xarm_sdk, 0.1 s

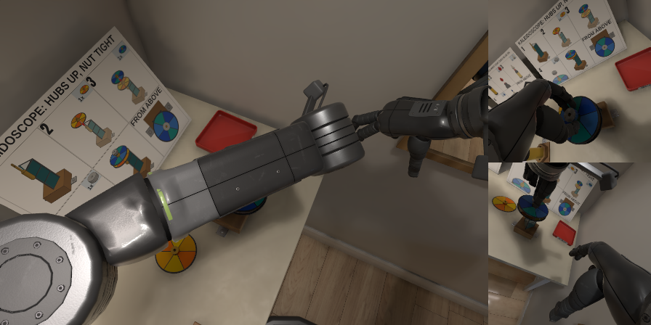R 414 -268 245, 0 0 -100, 83 56 0, 96, tips 15 -12 123, 23 106 124, 6 106 125, -10 41 66, -22 39 60. L 473 -35 204, 0 0 -100, -58 -82 0, 23, tips 15 -29 124, 24 -68 125, 6 -67 125, -10 -43 56, -22 -42 51. Base. Camera 256 49 691, 46 -18 -87, -37 -93 -1
right.set_servo_cartesian([413.6, -268.2, 244.5, 180.0, -0.1, 123.8])
right.set_gripper_position(850)
right.move_thumb(15.1, -12.3, 123.0)
right.move_index(23.2, 105.5, 124.3)
right.move_middle(6.0, 106.3, 125.3)
right.move_ring(-10.0, 40.6, 66.4)
right.move_little(-21.6, 38.9, 59.8)
left.set_servo_cartesian([473.3, -35.4, 203.5, 179.9, 0.0, -35.4])
left.set_gripper_position(200)
left.move_thumb(15.2, -29.5, 123.7)
left.move_index(23.9, -67.5, 125.3)
left.move_middle(6.2, -66.5, 125.2)
left.move_ring(-10.2, -43.0, 55.5)
left.move_little(-21.8, -41.9, 50.9)
base.move(0.0, 0.0, 0.0)

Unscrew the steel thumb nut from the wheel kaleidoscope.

right.set_servo_cartesian([413.7, -268.0, 245.1, 180.0, -0.1, 123.8])
right.move_thumb(14.9, -12.0, 123.1)
right.move_middle(5.5, 106.3, 125.3)
right.move_ring(-9.8, 40.2, 66.7)
right.move_little(-21.4, 38.8, 59.6)
left.set_servo_cartesian([474.0, -34.3, 204.5, 179.9, -0.1, -62.9])
left.set_gripper_position(198)
left.move_thumb(15.2, -29.2, 123.8)
left.move_index(23.9, -66.9, 125.2)
left.move_middle(6.3, -65.9, 125.0)
left.move_ring(-10.4, -43.3, 55.1)
left.move_little(-21.3, -41.9, 51.0)
base.move(0.1, -0.1, 0.0)
